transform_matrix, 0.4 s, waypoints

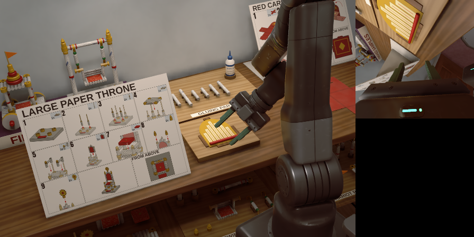R 378 0 885, 34 60 -72, -81 -20 -55, 56. Base. Camera -441 573 1628, 73 -38 -56, -50 -86 -8
matrix: 0.475 -0.811 0.341 0.378 -0.774 -0.200 0.601 0.000 -0.420 -0.550 -0.722 0.885; gripper: 0.056
base: 0.000 0.000 0.000

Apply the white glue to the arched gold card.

matrix: 0.158 -0.805 0.572 0.435 -0.747 0.281 0.602 -0.129 -0.645 -0.522 -0.557 0.879
